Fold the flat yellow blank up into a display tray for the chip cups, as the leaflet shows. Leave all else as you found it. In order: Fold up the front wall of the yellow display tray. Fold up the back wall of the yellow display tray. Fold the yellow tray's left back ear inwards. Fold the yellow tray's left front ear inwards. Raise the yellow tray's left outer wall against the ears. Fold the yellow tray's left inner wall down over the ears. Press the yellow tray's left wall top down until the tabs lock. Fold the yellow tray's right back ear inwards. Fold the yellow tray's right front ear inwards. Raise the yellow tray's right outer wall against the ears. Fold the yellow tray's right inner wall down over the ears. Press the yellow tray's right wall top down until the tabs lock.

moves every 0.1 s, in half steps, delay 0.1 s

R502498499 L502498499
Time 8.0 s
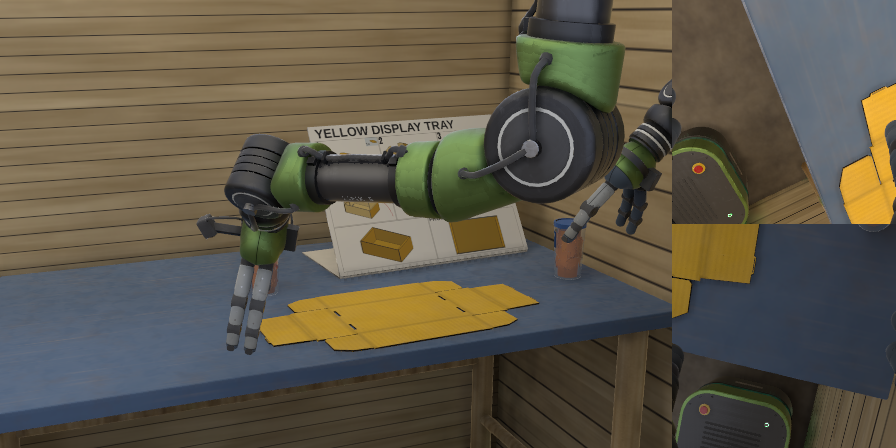C514 R605586583473591531580503560126t500425646i512574647m488574647e655527493 L472596518483596521511481598126t500575645i512426647m488426647e551529441

Rt500498499i500503499m500503499
Rt500490495i500510495m500510495
Rt500480488i500520489m500520489
Rt500476483i500524484m500524484
Rt500481486i500519486m500519486
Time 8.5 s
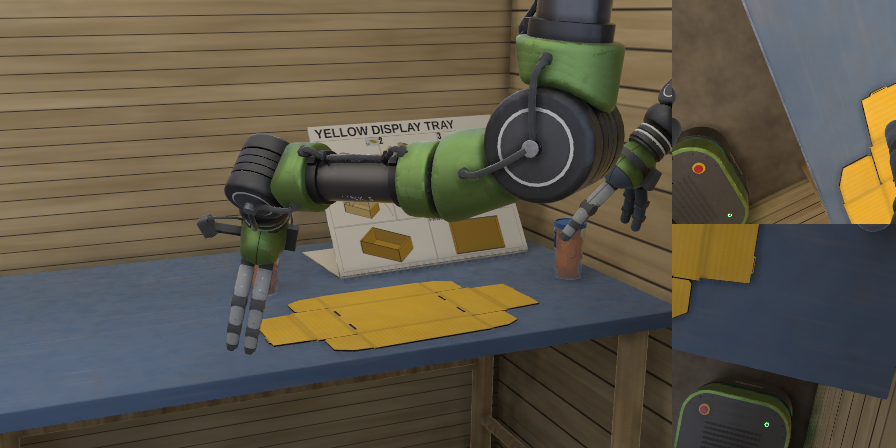C514 R605586583473591531580503560126t500407635i512591637m488591637e655527493 L472596518483596521511481598126t500575645i512426647m488426647e551529441

Ri500511491m500511491
hold
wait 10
R500500497t500501501i500499501m500499501 L506500498500504500500t500499500i500501500m500501500
R495506488499502498500t500511507i500489506m500489506 L531504496497522505500t500491500i500509500m500509500
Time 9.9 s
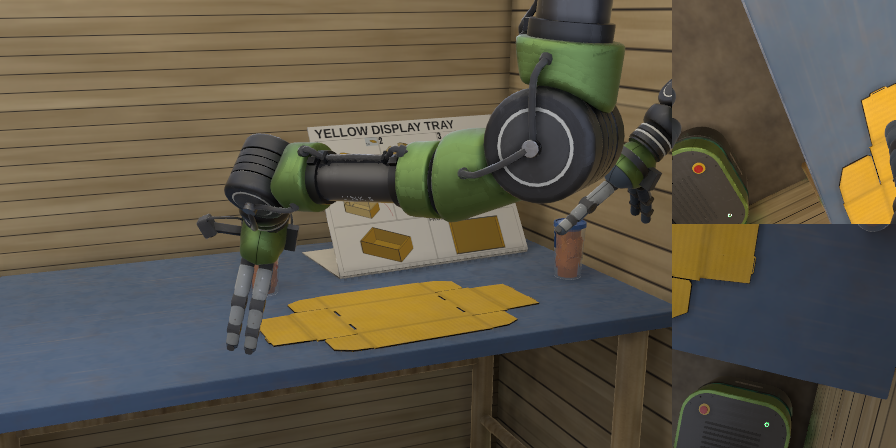C514 R605586583473591531580503560126t500397627i512601629m488601629e655527493 L472596518483596521511481598126t500575645i512426647m488426647e551529441

R489512475499506498500t500513509i500487508m500487508 L563508493495544510500t500488500i500512500m500512500
R485516468499508496500i500488508m500488508 L587512490493562514500t500489500i500511500m500511500
R484518464499508496500t500502501i500495503m500495503 L594514489492570515500t500489500i500511500m500511500
R482518465499508496500t500502501i500499500m500499500 L596514490492572515500t500489500i500511500m500511500
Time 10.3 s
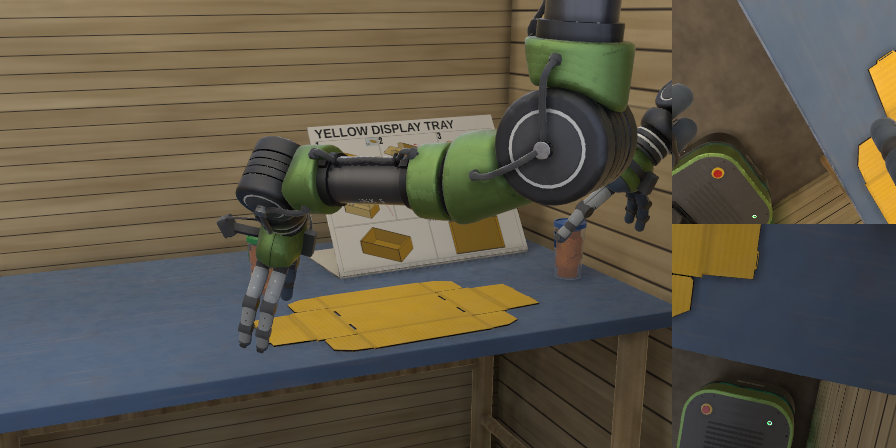C514 R604587581475591531581503558126t500408635i512590636m488590636e655528490 L480597517482596522531484594109t500564646i512438647m488438647e554529439

R482520465497508497500t500506503i500497501m500497501 L596514490492572515500t500489500i500511500m500511500
R481520466496508495500t500503502i500499501m500499501 L596514490493570514500t500489500i500511500m500511500
R481520466496508495500t500506503i500496502m500496502 L596514490493570514500t500489497i500511496m500511496
R481518463t500512506i500491505m500491505 L596514490493570514500t500489493i500511492m500511492
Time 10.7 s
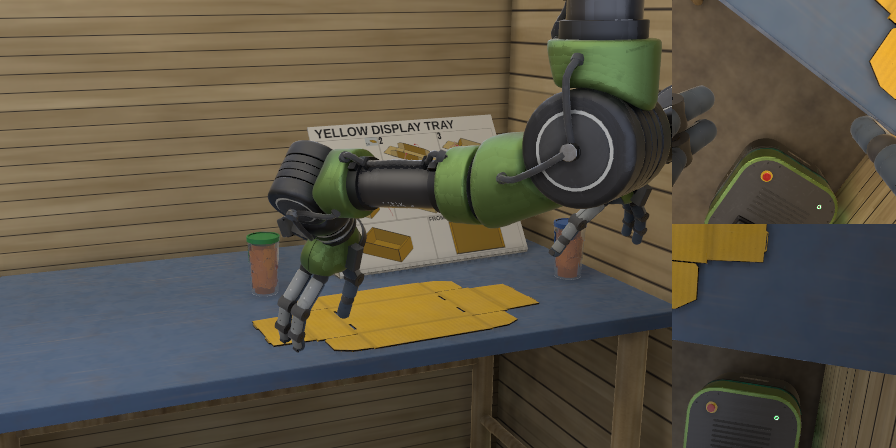C514 R600591574479593531584501554126t500412637i512587638m488587638e655528485 L498600515483595525571494570079t500549646i512452647m488452647e560529434

R481518463499506496500t500519508i500485507m500485507 L596514490491570514500t500488486i500513485m500513485
R482518465499508496500t500515506i500488505m500488505 L594514489491570514500t500488486i500512487m500512487
R482518465499508496500t500495499i500502500m500502500 L594514489491570514500t500489491i500511492m500511492
R482520465497508497500t500483493i500512494m500512494 L594514489492572515500t500498499i500500499m500500499
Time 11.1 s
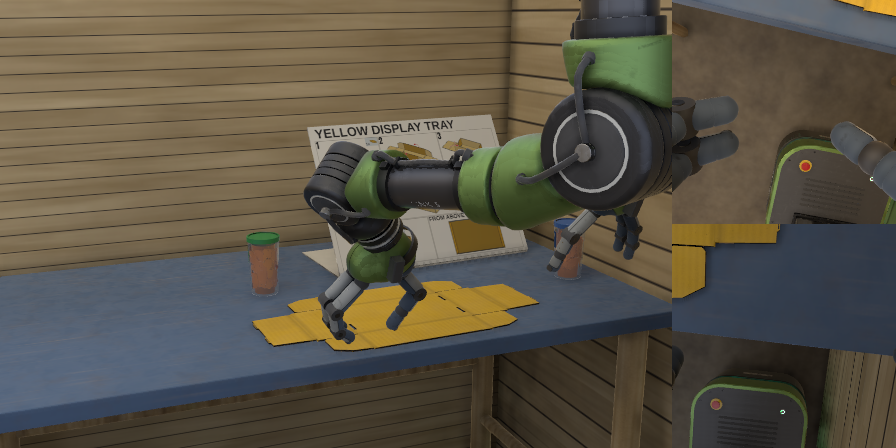C514 R597594569483594531586499550126t500429645i512574644m488574644e656529482 L514602514485595526593504536047t500533632i512469632m488469632e562528430

R482520465497508497500 L596514490492572515500t500491495i500506497m500506497
R481520466496508495500 L596514490492570515500t500496498i500503499m500503499
R482520465496508495500i500503499m500503499 L596514490492570512500t500489495i500509497m500509497
R482518465496508495500 L596514490492570512500t500501501i500500501m500500501
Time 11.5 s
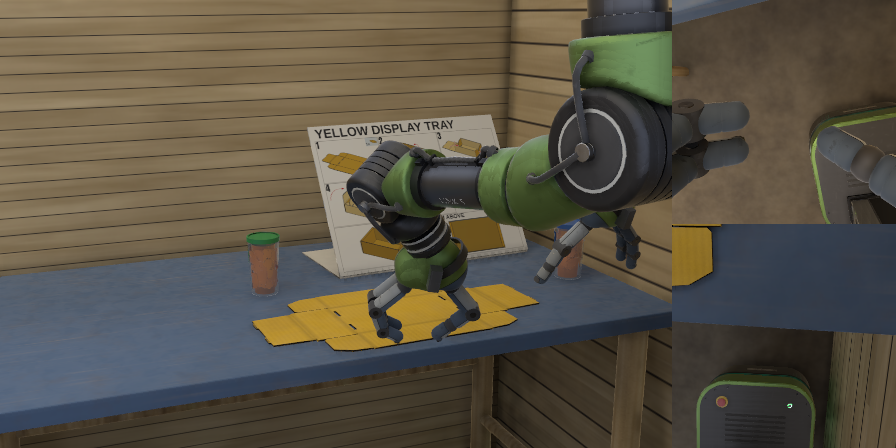C514 R594598563487595530589498546126t500412638i512586638m488586638e657529479 L530605513488595527599514495034t500526628i512474630m488474630e562528426

R482518465497508497500 L594514489491570514500
R482518465499508496500 L594514489492570515500
R481518463499508496500 L594514489492570515500t500502501
R482518465499508496500 L596514490493570514500
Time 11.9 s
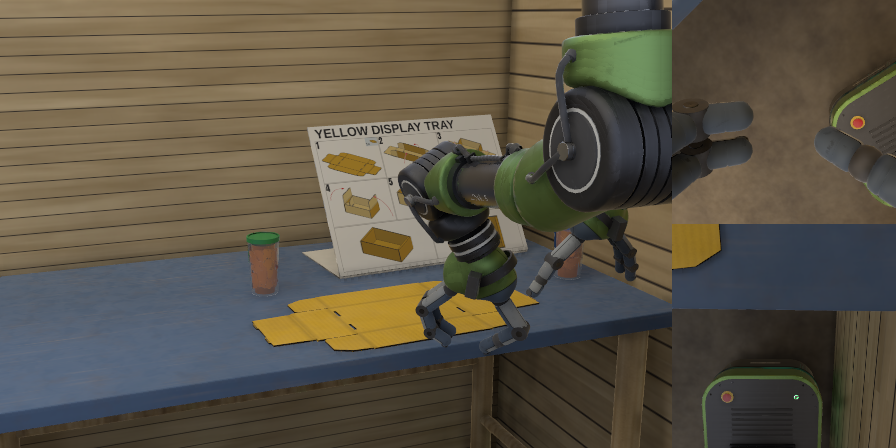C514 R591601557491595529591496542126t500412637i512587639m488587639e658529477 L546607511490596527587521456035t500527629i512474631m488474631e559528424

R481520466497506497500 L594514492491570514500
R481520466497506497500 L594514492491570514500
R481520466496508495500 L594514492491572514500
R482518465496508495500 L596514490493572514500
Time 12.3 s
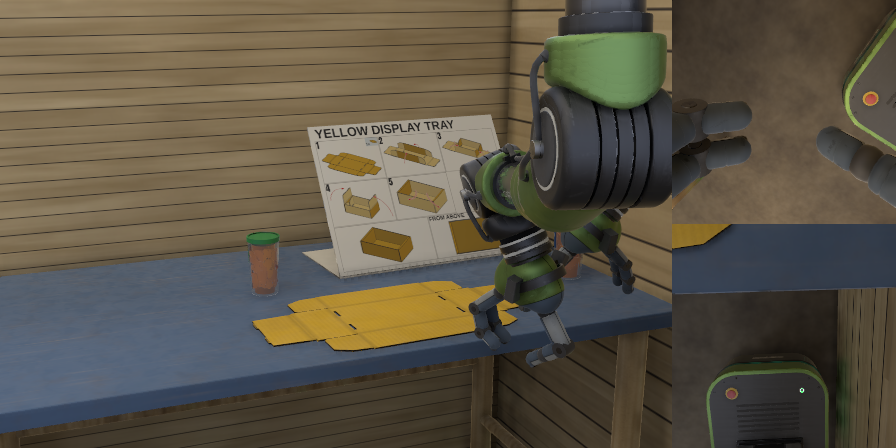C514 R588605552494596528592495538126t500412637i512587639m488587639e658529477 L561610510493596525560524424036t500527629i512474631m488474631e555528427

R484518466497508497500 L591512492493568514500
R489512475 L564508491495548510500
L536504495
R498500494
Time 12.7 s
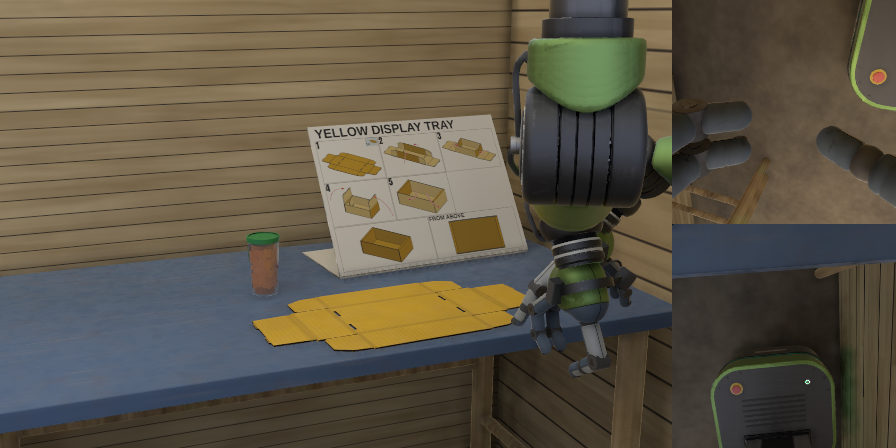C514 R585608547497596527594493535126t500412637i512587639m488587639e659529476 L575612509494597524528525407036t500527629i512474631m488474631e553529431

L502500499
hold
hold
hold
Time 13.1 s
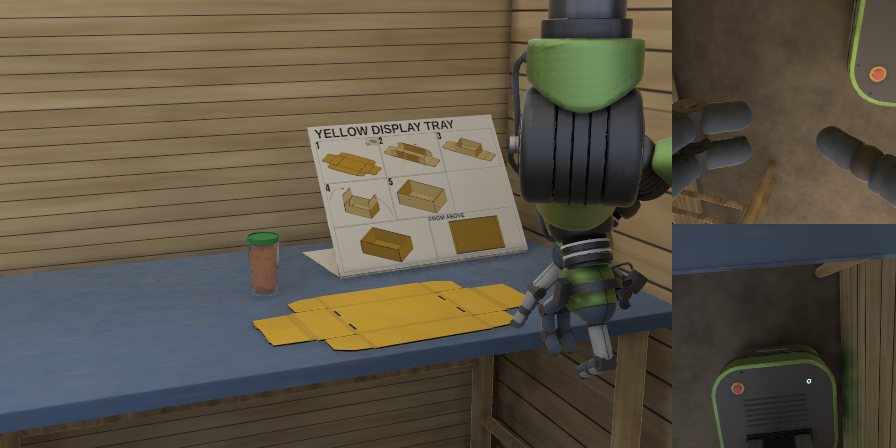C514 R585608547497596527594493535126t500412637i512587639m488587639e659529476 L576612509495597524527524407036t500527629i512474631m488474631e553529432

hold
R502498499
L500498497
hold
R500498497
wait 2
R502494499 L502496499
R502484499e498486501 L502486499e501486502
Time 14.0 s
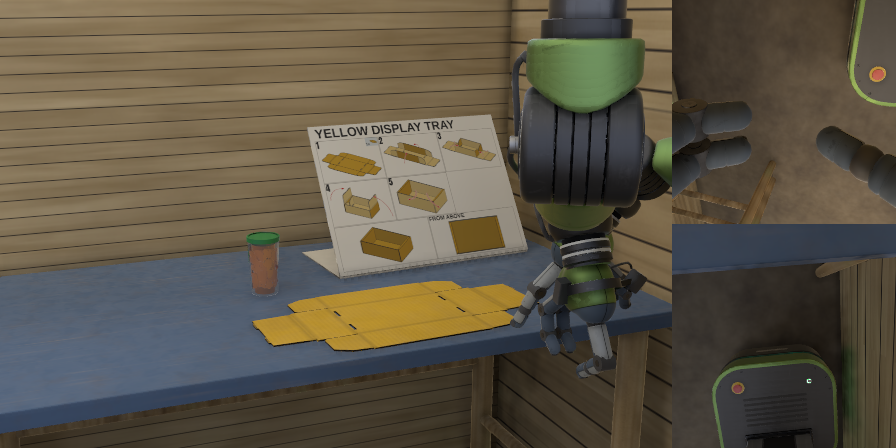C514 R585607547497596527594493535126t500412637i512587639m488587639e659529476 L576612508495597524527524407036t500527629i512474631m488474631e553529431

R502474499e498474501 L502474499e501474502
R502472499e498470501 L502472499e501470502
hold
hold
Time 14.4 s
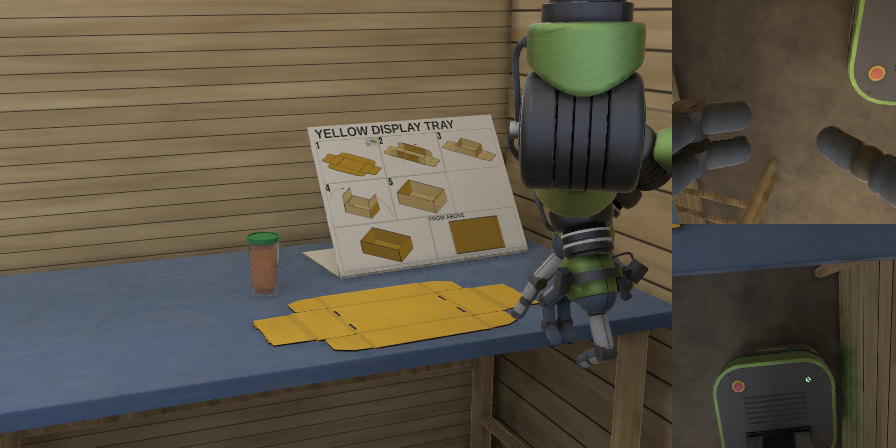C514 R585604547497596527594493535126t500412637i512587639m488587639e659525476 L576608508495597524527524407036t500527629i512474631m488474631e553525432

hold
hold
B504501500
B512505501
R499500498 B524509502
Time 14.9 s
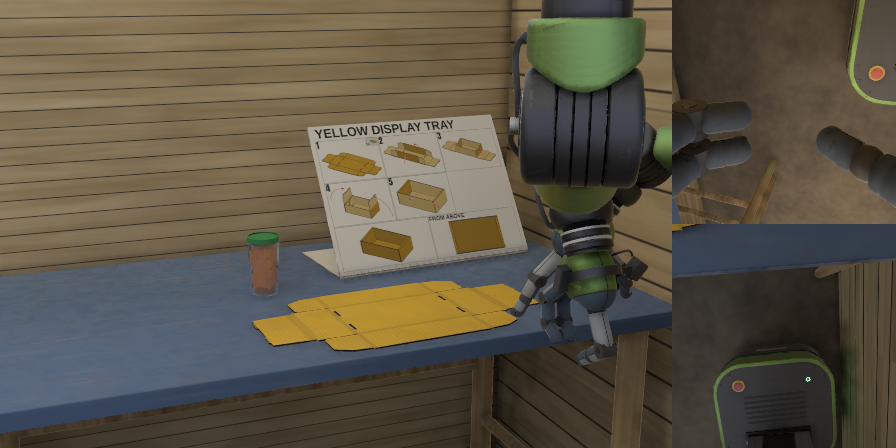C514 R585603547497596527594493535126t500412637i512587639m488587639e659525477 L576608509495597524527525407036t500527629i512474631m488474631e553525432

B535513503
R491504505499500498500 B545516504
B552520505
B557521505
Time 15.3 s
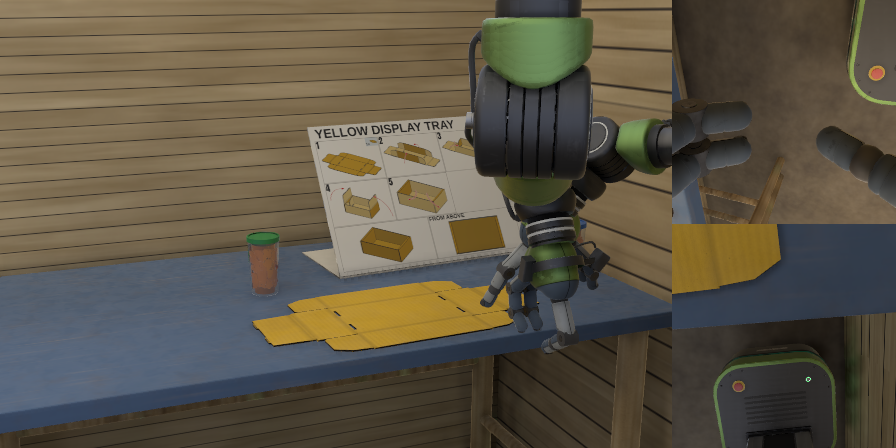C514 R573603559496596527593493536126t500412637i512587639m488587639e649525487 L565608521494597524528525407036t500527629i512474631m488474631e544525442

R500500500 B558522505
B558522505
L502498496 B555521505
B550518504
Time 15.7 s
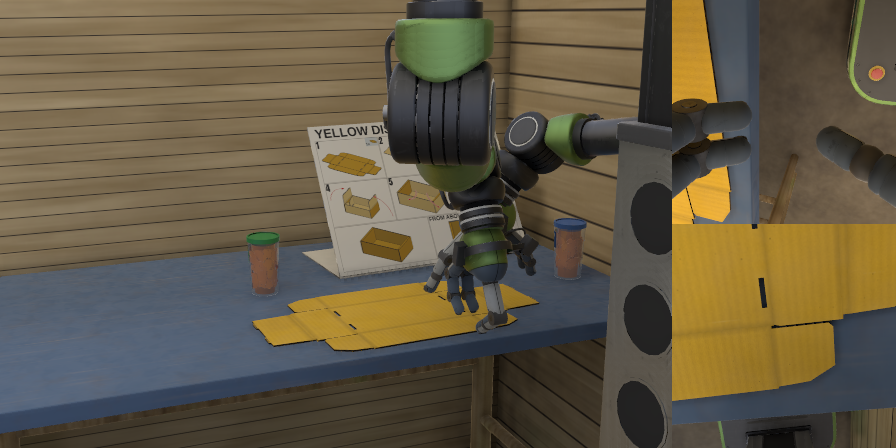C514 R552604580497596526593493537126t500412637i512587639m488587639e628525512 L544608542494597524529524408036t500527629i512474631m488474631e523525464

B542515504
B533512503
B522509502
B511504501
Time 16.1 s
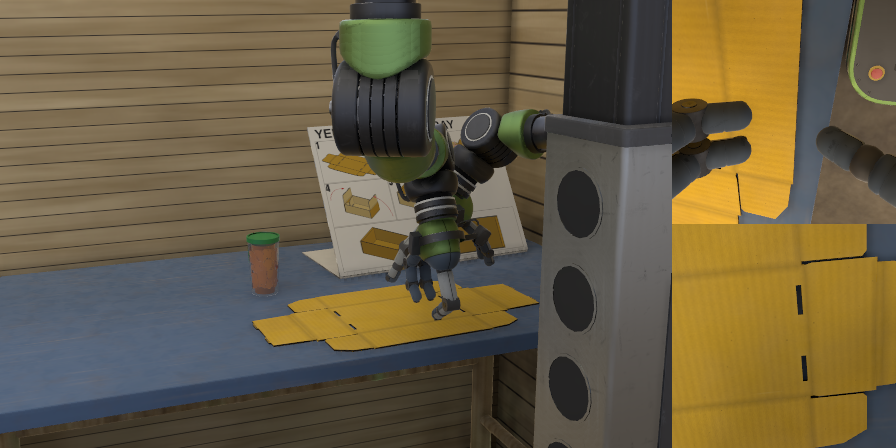C514 R541604591497596526592493538126t500412637i512587639m488587639e619525522 L533608553494597524530524408036t500527629i512474631m488474631e515524473

hold
hold
hold
hold
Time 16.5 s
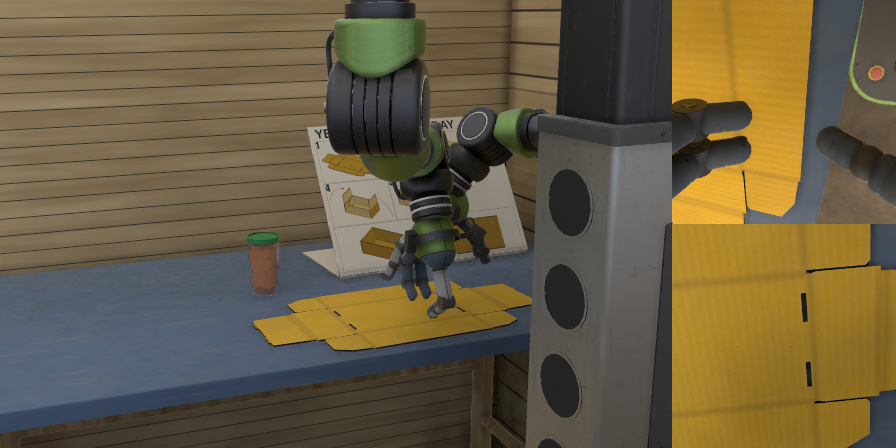C514 R541603591496596527592493538126t500412637i512587639m488587639e617525524 L533608553494597524530525408036t500527629i512474631m488474631e513524475

hold
hold
hold
hold
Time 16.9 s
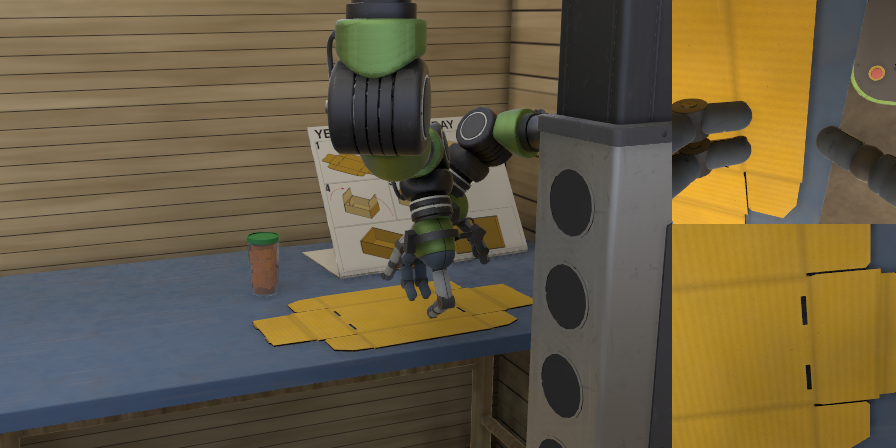C514 R540604592496596526592493538126t500412637i512587639m488587639e617525524 L532608554494597524530524408036t500527629i512474631m488474631e513525476

L502498496
hold
hold
hold
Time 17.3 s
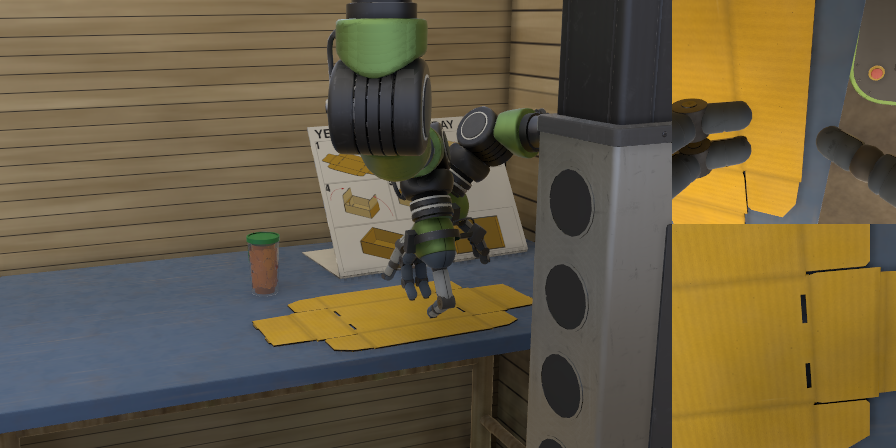C514 R541604592496596526592493538126t500412637i512587639m488587639e617525524 L533608553494597524530525408036t500527629i512474631m488474631e513525476

R499520498489502496500 L500506500
R499540498477502491500 L500512497
R497556500469504487500 L500518497
R497558500467502485500 L499520498
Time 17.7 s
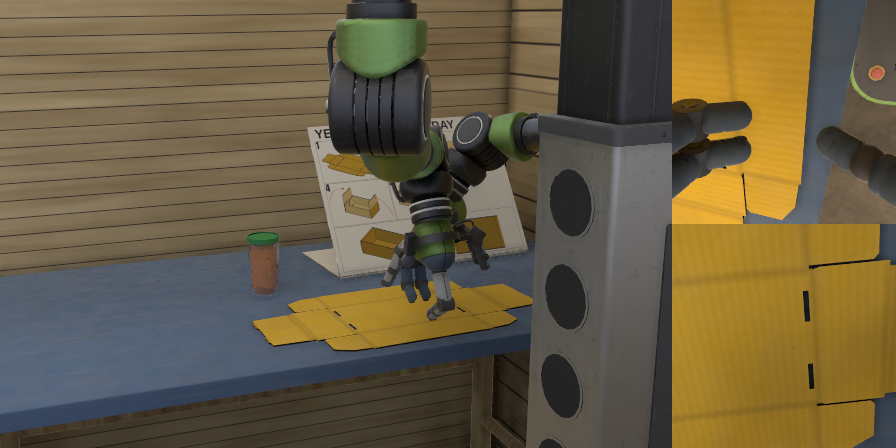C514 R540608592499598519592493538126t500412637i512587639m488587639e614525527 L532609553494597524530524408036t500527629i512474631m488474631e513525476

R497550500473502489500 L499520498
R500538500 L497522497
R502530499489502496500 L499520498
R503524497 L500520497
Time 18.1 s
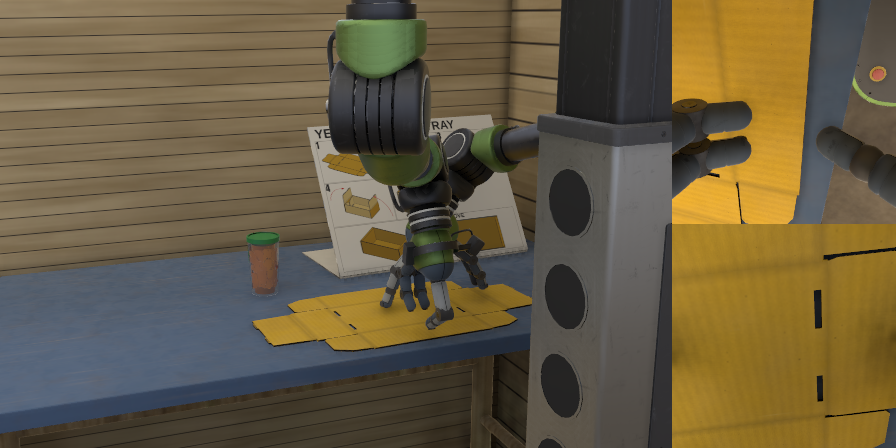C514 R540616592505600505592493538126t500412637i512587639m488587639e606523536 L532613553494597524530524408036t500527629i512474631m488474631e513525477

R500516497496500498500 L500512497
hold
Rt500502501
hold
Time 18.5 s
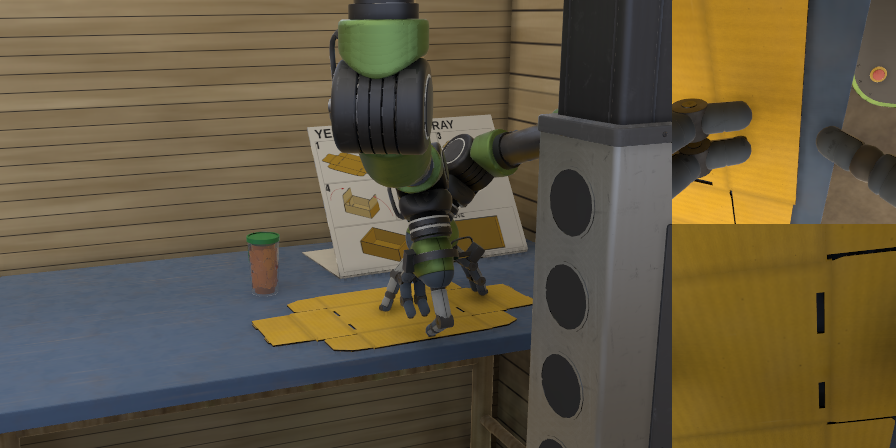C514 R540618592504600502593495537126t500410636i512587639m488587639e604523539 L532615553494597524530525408036t500527629i512474631m488474631e513525478

hold
Rt500503502
R503514497 L498504501
R503528497 L495516507
R503534497 L493522511
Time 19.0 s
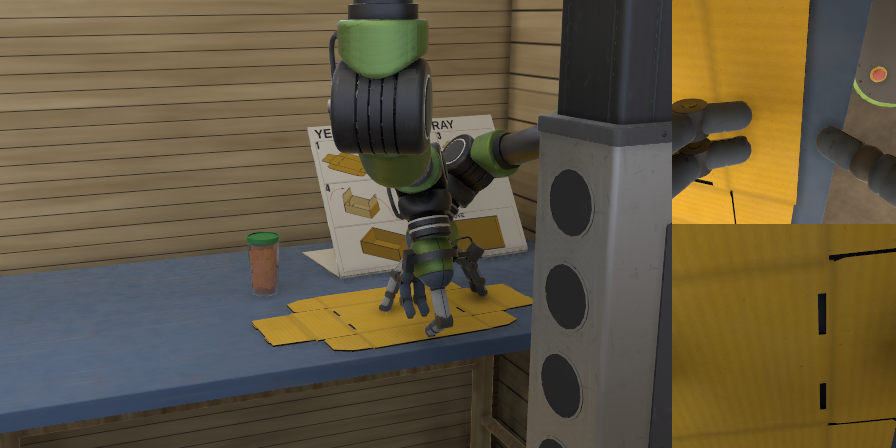C514 R540618592503600501593496538126t500411636i512587639m488587639e604523539 L532615553494597524530525408036t500527629i512474631m488474631e513525478

L493522511
R503528495t500505503 L494516515
R504528492 L490510519
R505528491 L490504519
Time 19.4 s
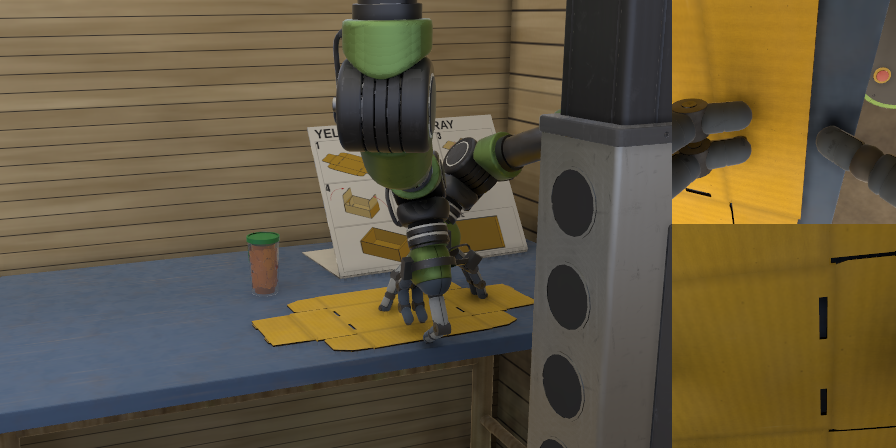C514 R540619592501600501592499538126t500410636i512588638m488588638e604522540 L531619555494597524530525408036t500527629i512474631m488474631e514525481

Rt500506504
Rt500503502i500497502m500497502
Rt500505503i500494503m500494503 Lt500501501
R505528491t500509505i500492504m500491504
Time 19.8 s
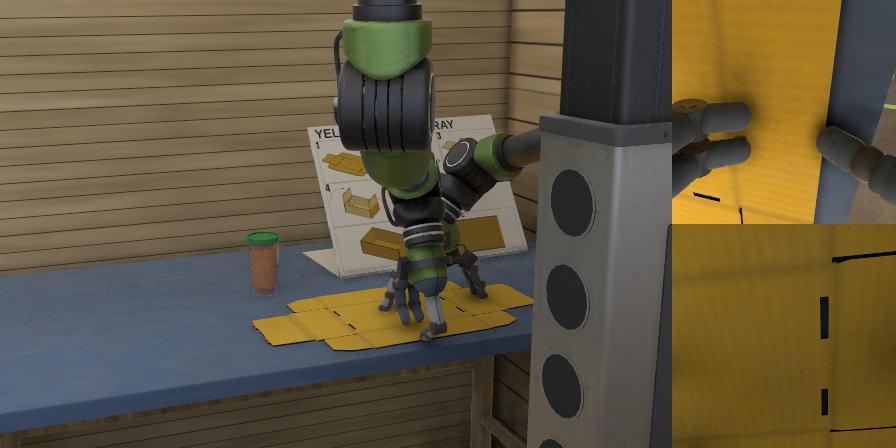C514 R540619592501600502593498538126t500410636i512587638m488587638e604523539 L530619557494597524530524408036t500527629i512474631m488474631e514525483

Ri500492504
Rt500512506i500490505m500490505 L497502505
Rt500514507i500488506m500488506 L493502514
Rt500516508i500487506m500487506 L489502522
Rt500518509i500485507m500485507 Lt500500501
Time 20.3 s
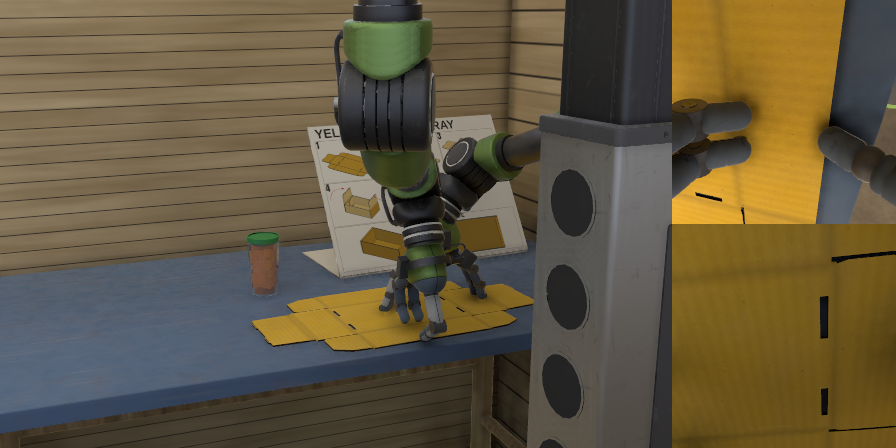C514 R540619592501600502593498538126t500411636i512586639m488586639e604523539 L530619557494597523530524408037t500529629i512474631m488474631e514525483

Rt500519509i500485507m500485507 L493502514t500498501
L495500509t500496501
Rt500518509 L495496509t500494501
Rt500516508i500488505m500488505 L495490512t500493500
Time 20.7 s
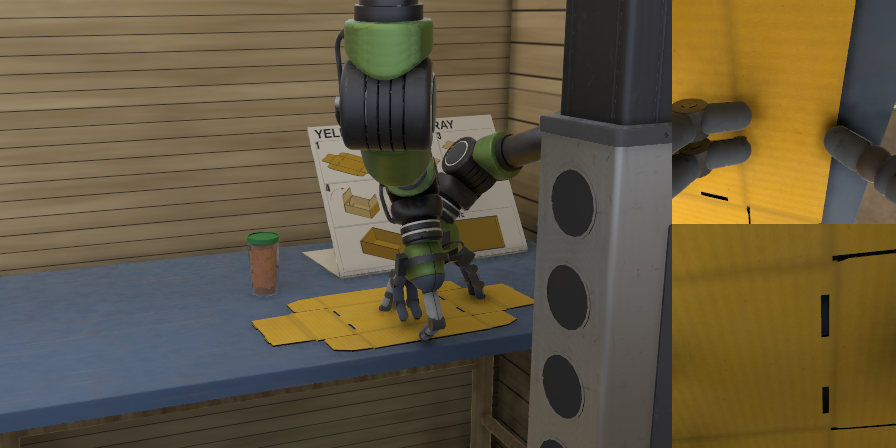C514 R540619592502600502593498538126t500412637i512584640m488584640e604523539 L530618558494597523530524408040t500532631i512474631m488474631e515525485

Rt500515508i500489505m500489505 L493486514t500492499
Rt500514507i500490504m500490504 L494482515t500491498
Rt500513507i500491504m500491504 L494480515t500489497
Rm500492504 L493478516t500488496
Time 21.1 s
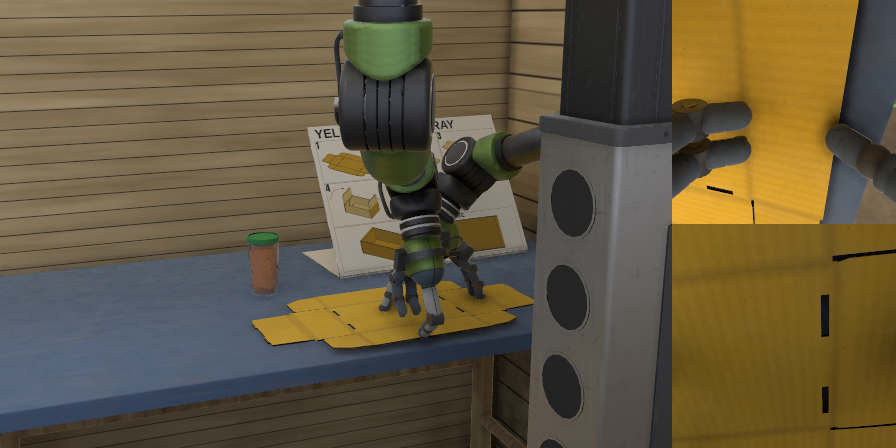C514 R539619592502600502593498537126t500412636i512584640m488583640e604523539 L529616559494597523530524408042t500533632i512474631m488474631e515525484

Ri500492504 L492478519t500487495
Rt500513507 L492476519t500486494
L494476521t500485494
Rt500512506 L495478522t500485493
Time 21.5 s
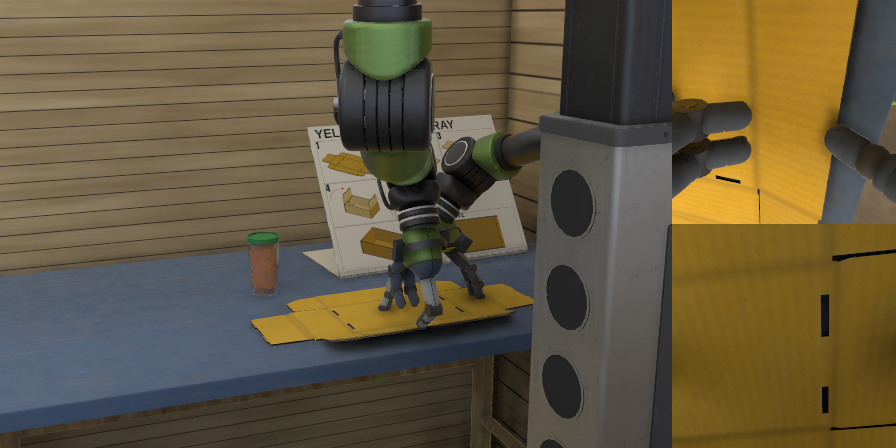C514 R539619592502600502593498537126t500412636i512584640m488584640e604523539 L529613559494597523530524408041t500532631i512474631m488474631e514525484

Rt500511506i500493503m500493503 L495480522t500485493
Lt500485494
L495494519
hold
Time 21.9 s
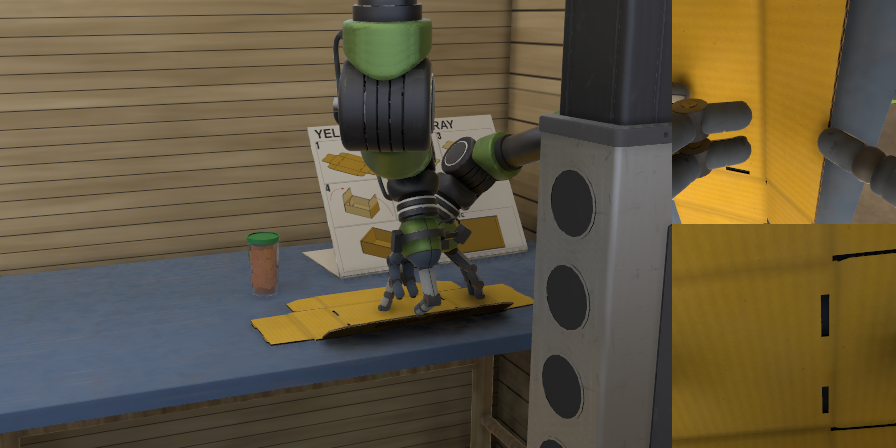C514 R539619592502600502593498537126t500412636i512584640m488584640e604523539 L528610560494597523530523408036t500527628i512474631m488474631e514525483

Rt500513507i500492504m500492504
Ri500491504m500491504
Rt500514507 Lt500489497
Lt500490498
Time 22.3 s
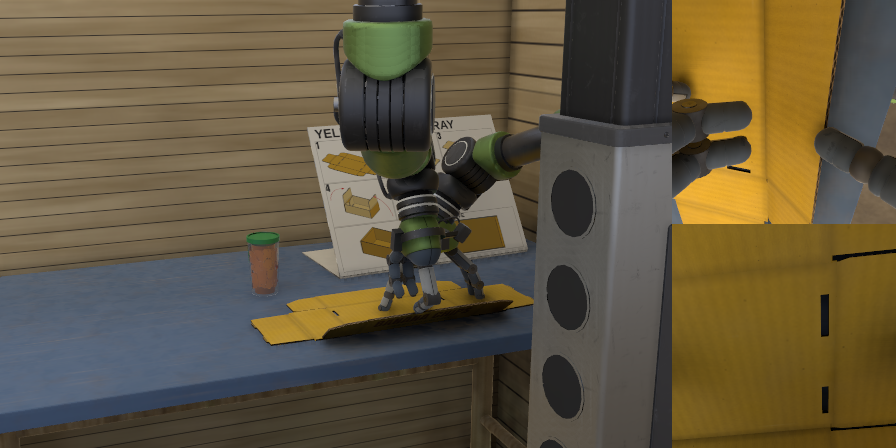C514 R539619592502600502593498537126t500412636i512584640m488584640e604523539 L528609560494597522530523408034t500526628i512474631m488474631e514525484

L497496513503502500500
R508530491501500489500i500491504 L498484504t500490499
R508530494 L504490489t500491499
L512516464t500497500
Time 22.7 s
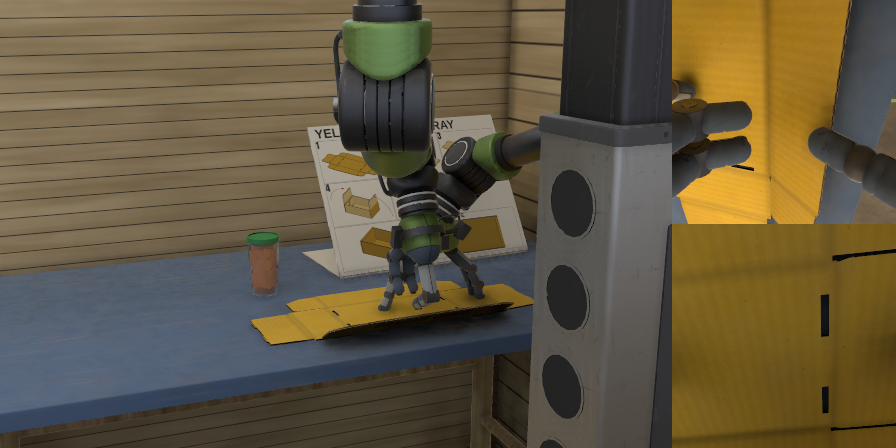C514 R539619592502600502593498536126t500412636i512584640m488584640e604523539 L528608561494597523530524408026t500518627i512474631m488474631e514525482

Rt500515508i500490505m500490505 L517544455500502500500t500507502
L512564467t500509502
R506530495t500516508 L502560496t500508502
Rt500515507 L491542520
